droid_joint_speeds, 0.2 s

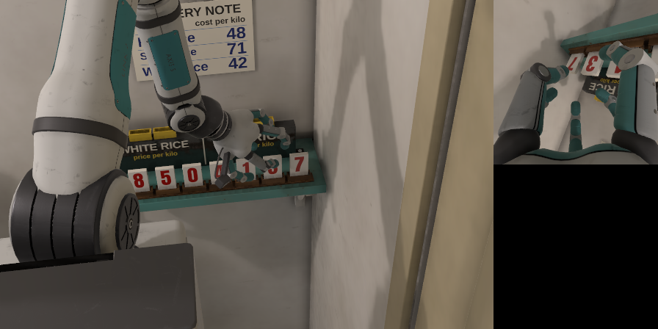R joints 16 41 120 64 -33 -93, 560 -268 118, 34 -61 -71, 94 22 26, 61, tips 0 -30 150, 61 -20 147, 25 35 147, -25 35 147, -38 -13 146. Torso joints 860. Camera -471 -157 898, 79 -5 -62, -10 -99 -5

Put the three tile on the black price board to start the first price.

[0.00, 0.00, 0.00, 0.00, 0.00, 0.00, 0.67, 0.000, 0.030, -0.007, 0.054, -0.018, -0.013, 0.000, 0.000, 0.000, 0.000, 0.000, 0.000, 0.000, 0.000, 0.000, 0.000]
